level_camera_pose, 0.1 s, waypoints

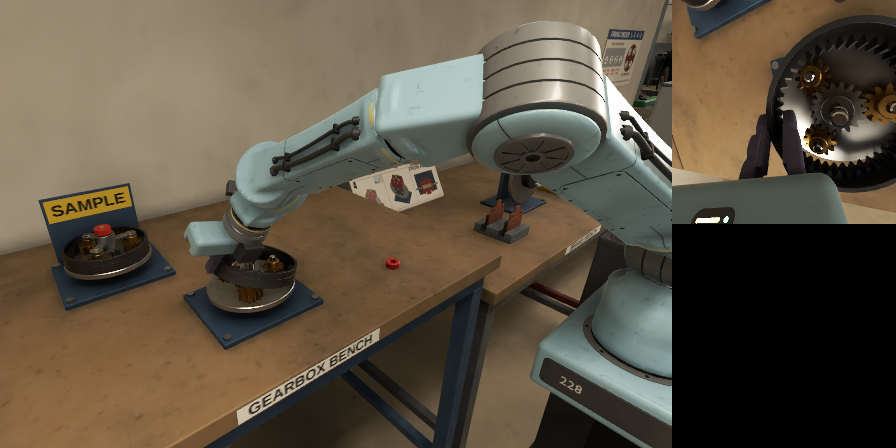R -180 334 561, -51 83 23, 72 26 64, 14. Base. Camera 431, 0 42 91, 100 -1 0
R455584390449583523572526564014 B500500500

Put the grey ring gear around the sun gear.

R454588389458585530574513566000 B501500500
